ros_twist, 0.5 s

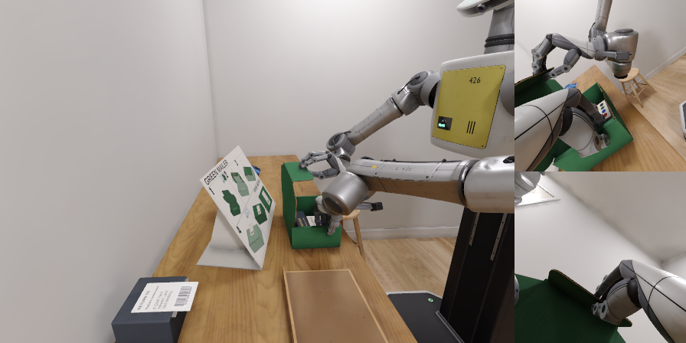R 591 -17 220, 98 1 -17, 17 0 99, 4, tips 17 42 134, 24 62 136, 7 62 136, -11 61 132. L 538 106 67, 0 -21 -98, -1 98 -21, 7, tips 16 -37 134, 25 -60 136, 7 -60 136, -11 -61 131. Base. Camera 739 762 468, 1 -95 -31, -100 0 -4

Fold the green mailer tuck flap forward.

right_twist: {linear: {x: -0.030, y: -0.001, z: 0.047}, angular: {x: -0.01, y: 0.29, z: 0.00}}
right_gripper: {position: 0.027}
right_thumb: {thumb_x: -0.003, thumb_y: -0.015, thumb_z: 0.000}
right_index: {index_x: 0.003, index_y: 0.019, index_z: -0.002}
right_middle: {middle_x: 0.000, middle_y: 0.014, middle_z: -0.001}
right_ring: {ring_x: 0.000, ring_y: 0.018, ring_z: -0.001}
left_twist: {linear: {x: 0.000, y: 0.000, z: 0.000}, angular: {x: 0.00, y: 0.00, z: 0.00}}
left_gripper: {position: 0.018}
left_thumb: {thumb_x: -0.002, thumb_y: 0.008, thumb_z: 0.001}
left_index: {index_x: 0.000, index_y: -0.014, index_z: 0.001}
left_middle: {middle_x: 0.000, middle_y: -0.012, middle_z: 0.000}
left_ring: {ring_x: 0.000, ring_y: -0.012, ring_z: 0.000}
cmd_vel: {linear: {x: 0.000, y: 0.000}, angular: {z: 0.000}}
